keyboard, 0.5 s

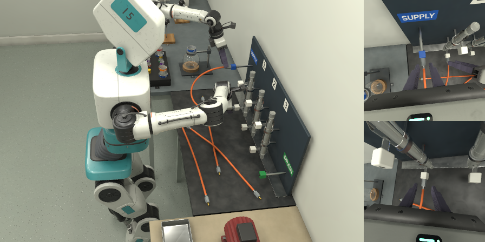R 269 1196 1451, 25 82 51, 10 51 -86, 47. L 246 1048 1616, 32 95 1, 18 -5 -98, 32. Base. Camera 1300, 2 67 74, 100 -3 0

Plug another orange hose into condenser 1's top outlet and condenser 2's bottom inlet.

R> a29 r21 s68 k4 e10 j2 L> a52 r1 s45 q19 j1
